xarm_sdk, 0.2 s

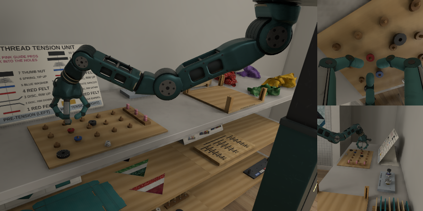R 467 480 55, 0 0 -100, -84 -54 0, 31, tips 0 -24 136, 21 12 136, -20 12 136. Base. Camera -267 725 431, 69 -62 -37, -63 -77 9
arm.set_servo_cartesian([467.0, 479.9, 54.6, 180.0, 0.1, -57.0])
arm.set_gripper_position(178)
arm.move_thumb(0.0, -24.0, 136.5)
arm.move_index(20.7, 11.9, 136.2)
arm.move_middle(-20.3, 11.7, 136.3)
base.move(0.0, 0.0, 0.0)

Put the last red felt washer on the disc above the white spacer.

arm.set_servo_cartesian([466.6, 479.9, 42.5, 180.0, 0.1, -57.0])
arm.move_thumb(0.0, -23.9, 136.6)
arm.move_index(20.4, 11.7, 135.5)
arm.move_middle(-20.8, 11.4, 136.4)
